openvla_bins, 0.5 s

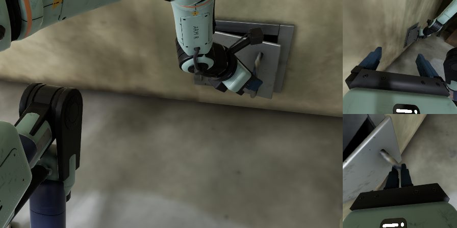R 179 -72 949, 61 19 77, 50 67 -55, 12. L -340 -188 829, 90 -12 43, 36 76 -54, 94. Camera 924, -7 -60 -80

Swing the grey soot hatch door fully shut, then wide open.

135 118 135 128 124 121 0 128 128 128 128 128 128 255
